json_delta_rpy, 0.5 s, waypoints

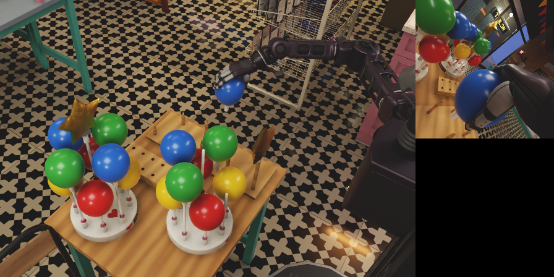R 595 -157 324, 28 25 -93, 51 78 37, 81, tips 13 -10 102, 18 94 100, 3 91 104, -10 89 102, -24 88 86. Base. Camera 110 759 1204, 35 -58 -74, -83 -56 4

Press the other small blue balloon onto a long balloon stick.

{"arm": {"position": {"x": -96.2, "y": 56.5, "z": 64.5}, "rotation": {"roll": 0.0, "pitch": 0.5, "yaw": 11.1}, "grip": 0.93, "thumb": {"thumb_x": -1.3, "thumb_y": 9.2, "thumb_z": 1.8}, "index": {"index_x": -0.2, "index_y": -1.4, "index_z": 0.1}, "middle": {"middle_x": -0.3, "middle_y": -6.7, "middle_z": 1.2}, "ring": {"ring_x": 0.0, "ring_y": -5.0, "ring_z": 1.0}, "little": {"little_x": 0.0, "little_y": -1.0, "little_z": 0.0}}, "base": {"forward": 0.1, "left": -0.1, "turn_left": 0.0}}
